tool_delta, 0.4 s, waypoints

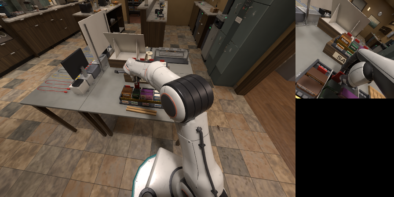R -96 577 651, 0 100 6, 10 -6 99, 0, tips 21 56 176, 33 78 178, 9 78 178, -14 60 80, -31 60 72. Base. Camera 712, 0 77 63, 100 0 0

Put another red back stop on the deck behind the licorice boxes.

R500498504500500501500t501514495i498494498m499494497r500500500l501500500
